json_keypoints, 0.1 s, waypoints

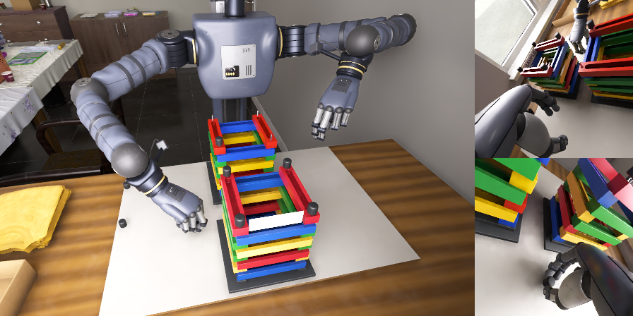R 613 -228 28, 0 0 -100, 43 90 0, 14, tips 15 31 124, 24 59 126, 6 62 125, -10 40 66, -21 39 59. L 531 136 208, 0 -1 -100, -69 72 0, 41, tips 15 -19 124, 24 -74 125, 6 -75 125, -10 -41 66, -21 -39 59. Base. Camera 1057 -193 564, -78 15 -61, 20 98 0
{"right": {"points": [612.7, -227.6, 148.3, 605.3, -243.0, 28.3, 620.0, -212.4, 28.3], "thumb": [14.6, 31.3, 124.4], "index": [24.3, 58.9, 125.9], "middle": [6.2, 61.7, 124.9], "ring": [-10.2, 40.4, 65.8], "little": [-21.3, 38.9, 59.4]}, "left": {"points": [531.0, 136.6, 327.6, 509.6, 157.8, 207.5, 552.0, 113.8, 207.7], "thumb": [15.5, -18.6, 124.3], "index": [23.9, -74.3, 125.4], "middle": [6.3, -75.0, 125.4], "ring": [-10.0, -40.6, 66.1], "little": [-21.4, -38.9, 59.5]}, "base": [0.0, 0.0, 0.000]}

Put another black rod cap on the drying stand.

{"right": {"points": [611.9, -226.1, 188.9, 605.4, -239.4, 68.9, 618.2, -212.8, 68.9], "thumb": [15.3, 36.7, 123.6], "index": [23.3, 55.9, 124.8], "middle": [6.2, 59.0, 125.5], "ring": [-10.3, 41.2, 65.4], "little": [-20.9, 38.8, 59.4]}, "left": {"points": [530.9, 136.5, 327.6, 509.5, 157.9, 207.5, 552.1, 113.8, 207.7], "thumb": [15.6, -18.5, 124.3], "index": [23.8, -75.3, 125.4], "middle": [6.3, -75.1, 125.3], "ring": [-10.0, -40.6, 65.5], "little": [-20.9, -39.1, 58.5]}, "base": [-0.2, 0.0, 0.001]}
